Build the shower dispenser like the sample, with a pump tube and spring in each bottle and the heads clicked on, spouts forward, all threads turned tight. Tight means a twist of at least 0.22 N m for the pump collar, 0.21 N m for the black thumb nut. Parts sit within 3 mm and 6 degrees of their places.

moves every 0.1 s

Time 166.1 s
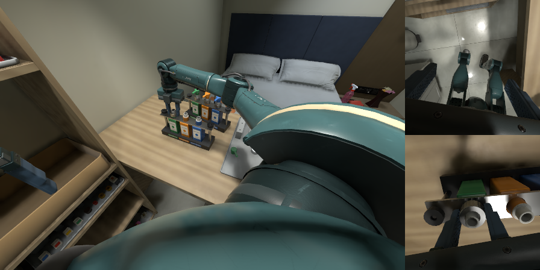C546 R466603390499600497592500461037e527553349 L426558263500600500571500570110e410476194 E455545

R502500499499544497500
R502501499499528498500
hold
hold
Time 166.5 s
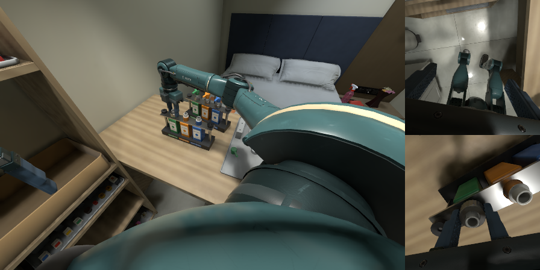C546 R466603390499600497575499434037e528553349 L426558263500600500571500570110e410476194 E455545

hold
R501501500500502499517
hold
hold
hold
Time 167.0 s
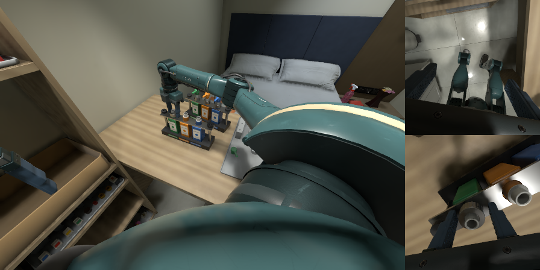C546 R466604390500600497574498433054e528553349 L426558263500600500571500570110e410476194 E455545

hold
R500499500
R500497500
R500492500
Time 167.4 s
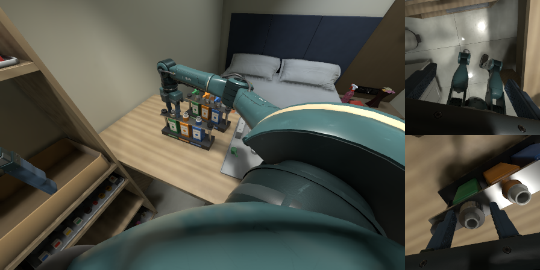C546 R466603390500600497574498433054e528553349 L426558263500600500571500570110e410476194 E455545

R503483499500499500500
R509471497500496500500
R521468493500492500500
R536474488500488500500
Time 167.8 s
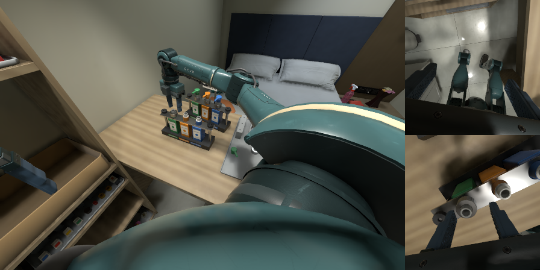C546 R471593388500600498578498437054e533549350 L426558263500600500571500570110e411476194 E455545

R547485485500484500500
R552493483500482500500
R552499483500481500500
R552504482500479500500
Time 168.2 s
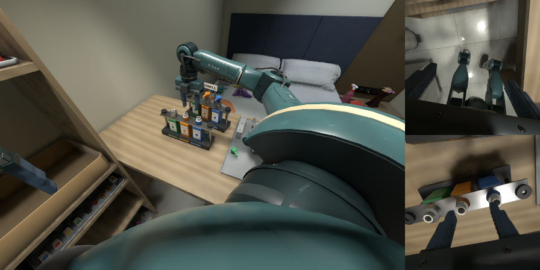C546 R489588382501600498590499455054e556548348 L426558263500600500571500570110e410476194 E455545

R551507483500478500500
R551508483500477500500
R550510483500477500500
R550512483501477500500
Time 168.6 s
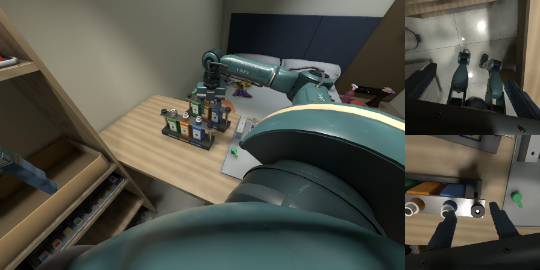C546 R513592374501600499600499491054e578544339 L426558263500600500571500570110e410476194 E455545

R550513484501476500500
R550515484500476500500
R549516484500477500500
R548518484500478500500
